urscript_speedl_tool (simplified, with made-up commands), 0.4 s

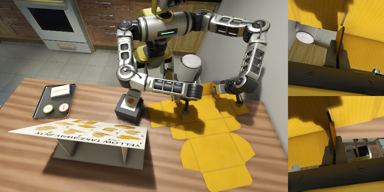R 188 610 384, -8 89 46, -99 0 -17, 2. L 415 610 421, -7 88 46, -99 0 -16, 2. Base. Camera 660, 1 85 53, 100 -1 0

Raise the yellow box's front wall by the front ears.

right: speedl(in_tool([0.032, 0.009, -0.007, -0.01, -0.63, -0.03]), a=5)
right: rq_move(185)
left: speedl(in_tool([0.019, 0.008, -0.003, -0.03, -0.62, -0.03]), a=5)
left: rq_move(185)
set_base([0.000, 0.000, 0.000])
